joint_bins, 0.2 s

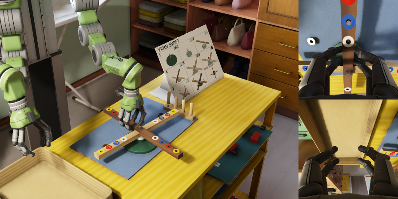R joints 32 -7 76 56 139 139 6, 527 -414 168, 34 2 -94, -7 100 0, 50, tips 18 -33 146, 18 33 147, -18 33 147, -18 -33 147. L joints -22 24 44 40 52 -138 -20, 583 -7 75, 0 0 -100, 8 100 0, 21, tips 19 18 146, 18 -19 146, -18 -18 146, -18 18 146. Torso joints 708. Base. Camera 1480 -918 987, -56 64 -53, 75 67 1

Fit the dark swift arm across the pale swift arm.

128 128 128 128 128 128 128 101 128 128 128 128 128 128 128 128 128 128 128 128 129 128 127 128 128 129 126 12 128 128 128 128 128 128 128 128 128 128 128 128 128 128 128 128
